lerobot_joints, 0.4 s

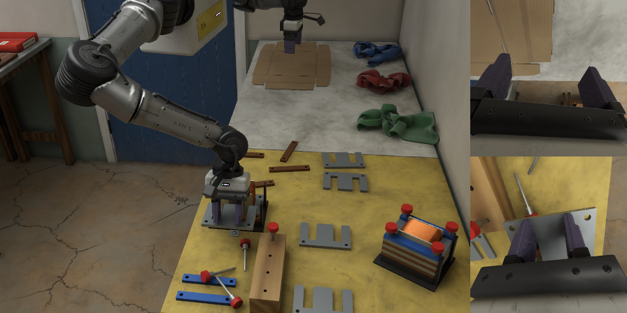R joints 69 89 -106 114 56 -64 -61, 328 -550 93, 5 -28 -96, -99 -16 0, 39. L joints -19 62 7 144 63 -103 44, 262 365 179, 0 0 -100, 0 -100 0, 94. Torso joints 406. Base. Camera 649 -1330 793, -30 79 -54, 94 33 -4
{"right_j1.pos": 69.1, "right_j2.pos": 89.0, "right_j3.pos": -105.6, "right_j4.pos": 113.6, "right_j5.pos": 55.7, "right_j6.pos": -64.2, "right_j7.pos": -61.1, "right_grip.pos": 42, "left_j1.pos": -19.0, "left_j2.pos": 62.2, "left_j3.pos": 7.2, "left_j4.pos": 143.8, "left_j5.pos": 63.4, "left_j6.pos": -103.2, "left_j7.pos": 44.2, "left_grip.pos": 100, "t1.pos": 405.7, "forward.pos": 0.0, "left.pos": 0.0, "turn_left.pos": 0.0}

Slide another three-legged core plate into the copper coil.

{"right_j1.pos": 66.1, "right_j2.pos": 86.1, "right_j3.pos": -107.1, "right_j4.pos": 110.6, "right_j5.pos": 53.3, "right_j6.pos": -60.2, "right_j7.pos": -58.9, "right_grip.pos": 2, "left_j1.pos": -18.9, "left_j2.pos": 62.2, "left_j3.pos": 7.1, "left_j4.pos": 143.8, "left_j5.pos": 63.4, "left_j6.pos": -103.1, "left_j7.pos": 44.2, "left_grip.pos": 100, "t1.pos": 405.9, "forward.pos": -0.1, "left.pos": 0.0, "turn_left.pos": 0.0}
